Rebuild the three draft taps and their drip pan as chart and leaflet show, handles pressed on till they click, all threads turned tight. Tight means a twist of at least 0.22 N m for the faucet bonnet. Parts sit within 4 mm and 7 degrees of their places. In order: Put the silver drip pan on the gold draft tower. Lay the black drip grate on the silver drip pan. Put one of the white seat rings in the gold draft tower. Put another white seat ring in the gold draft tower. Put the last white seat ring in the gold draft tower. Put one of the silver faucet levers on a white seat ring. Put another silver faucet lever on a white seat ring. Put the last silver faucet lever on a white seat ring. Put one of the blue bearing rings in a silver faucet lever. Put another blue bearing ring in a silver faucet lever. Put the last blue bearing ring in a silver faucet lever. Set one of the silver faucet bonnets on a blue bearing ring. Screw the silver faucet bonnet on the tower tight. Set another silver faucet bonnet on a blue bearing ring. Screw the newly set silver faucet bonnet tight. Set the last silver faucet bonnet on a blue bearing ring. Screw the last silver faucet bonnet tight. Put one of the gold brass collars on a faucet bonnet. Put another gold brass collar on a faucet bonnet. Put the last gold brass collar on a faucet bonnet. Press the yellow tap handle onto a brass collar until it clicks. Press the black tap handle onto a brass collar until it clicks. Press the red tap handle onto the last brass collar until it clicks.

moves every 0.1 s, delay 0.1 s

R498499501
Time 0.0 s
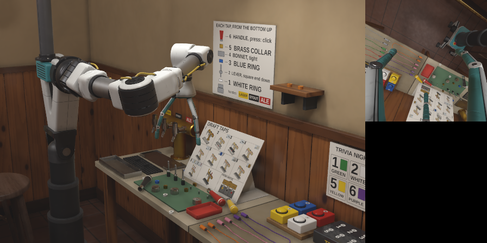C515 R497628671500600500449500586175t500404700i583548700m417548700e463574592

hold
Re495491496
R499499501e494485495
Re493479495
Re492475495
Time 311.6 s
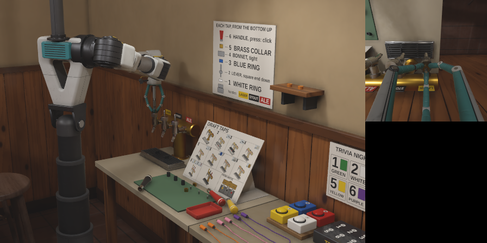C515 R460660905500600500497500600014t500487700i512507700m488507700e468588812

hold
Rt500502499i497499499m503498499
Rt500499500i500500501m501500500
Ri501500500m499501500
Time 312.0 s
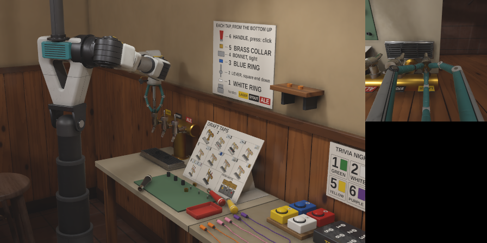C515 R460660905500600500497500600014t500487700i512507700m488507700e468588812

Rt500498500i501501500m499501500
R499499499t500498500i502501499m498501500
Rt500497500i503502500m497501500
Rt500495500i504503500m496502500
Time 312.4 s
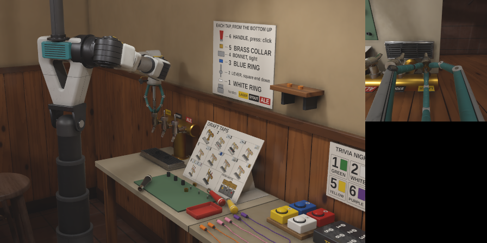C515 R460660905500600500497500600019t500484700i514508700m486509700e468588812

Ri503502500
hold
hold
R498488498e502492503
R498470497e506485502
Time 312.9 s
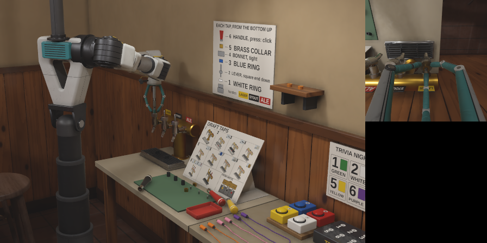C515 R460660905500600500497500600028t500480700i517510700m483510700e468588812

R499464486500501500500t500499500i501500500m499500500e519488493
R499476464500502500500e537503476
R500494444499504500500
R500505433499505500500
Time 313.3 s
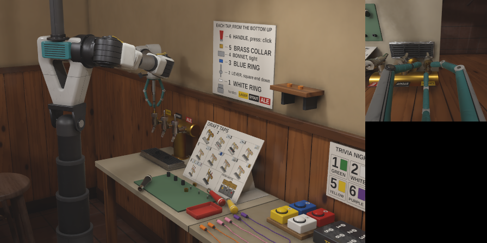C515 R460651901500600500498500600029t500479700i518510700m482510700e475585809

R501510431499505501500
R500513431499505501500
R502515432499505501500
R505517432499505500500
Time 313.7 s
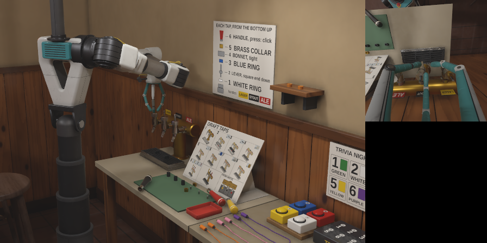C515 R460654878500600501503499600029t500479700i518510700m482510700e491594791

R509520434499505500500
R513524436499505500500
R518526439499505500500e525507441
R521528440499505500500e523503439
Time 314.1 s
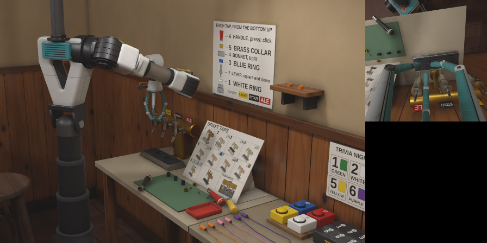C515 R464661855500600501509499600029t500479700i518510700m482510700e501600772

R522529442499505500500e521500438
R523530442499505501500
R523530442499505501500
R524529442499505500500
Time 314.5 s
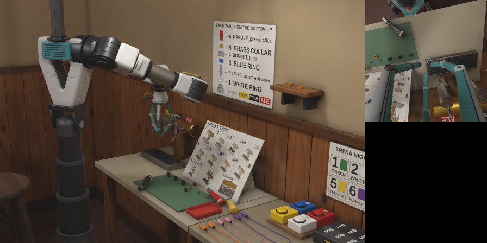C515 R471671835500600500515500599029t500479700i518510700m482510700e508601751

R524529442500505500500
R524530443500505500500
R524530443500505500500
R524530443500505500500
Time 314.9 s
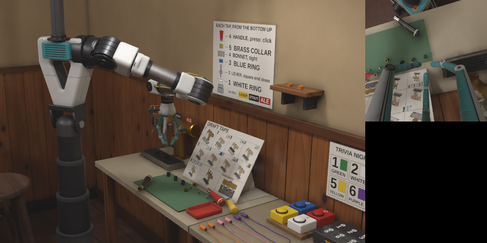C515 R480682815500600500521500598029t500479700i518510700m482510700e512598730

R524529443500505499500
R523529442500505500500
R523529442500505500500
R524529442500505500500
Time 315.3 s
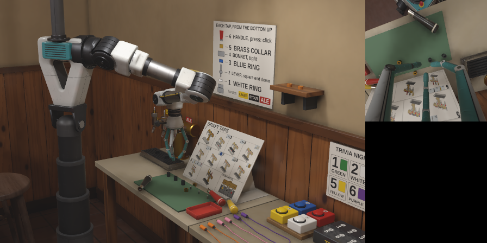C515 R489693795500600500527500596029t500479700i518510700m482510700e513590712

R524530443500505500500
R524530443500505500500
R520524453500504499500
R512514470
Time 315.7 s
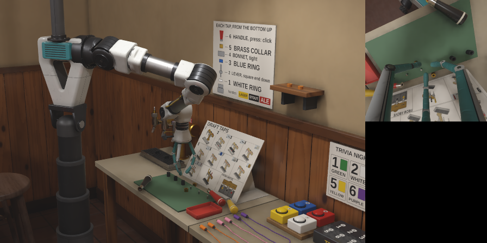C515 R497703776499600500533500594029t500479700i518510700m482510700e512581701

hold
hold
hold
hold
